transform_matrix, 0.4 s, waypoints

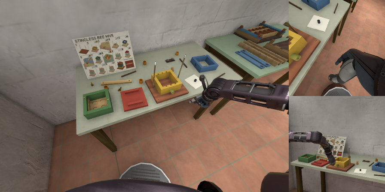R 498 -241 122, 9 55 -83, 33 -80 -50, 21, tips 13 16 104, 13 62 105, 6 36 62, -8 34 56, -18 33 50. Base. Camera 125 4 643, 60 5 -80, 8 -100 0
matrix: 0.939 0.334 0.085 0.498 0.235 -0.801 0.550 -0.241 0.252 -0.496 -0.831 0.122; gripper: 0.021; thumb: 0.013 0.016 0.104; index: 0.013 0.062 0.105; middle: 0.006 0.036 0.062; ring: -0.008 0.034 0.056; little: -0.018 0.033 0.050
base: 0.000 0.000 0.000

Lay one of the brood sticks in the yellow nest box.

matrix: 0.939 0.334 0.085 0.497 0.235 -0.801 0.550 -0.240 0.252 -0.497 -0.831 0.123; thumb: 0.014 0.015 0.104; ring: -0.008 0.034 0.055; little: -0.017 0.033 0.050
base: 0.019 -0.041 0.063
